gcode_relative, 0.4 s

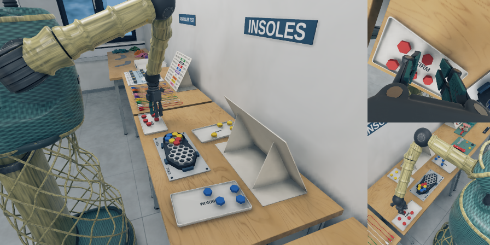R 560 175 67, -1 -2 -100, 30 -95 1, 48. Base. Camera 329 -1034 641, 28 84 -47, 94 -34 -4

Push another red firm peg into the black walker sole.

G91 G1 X0.1 Y1.8 Z-11.3 A-0.2 B-0.2 C-0.6 S47.9
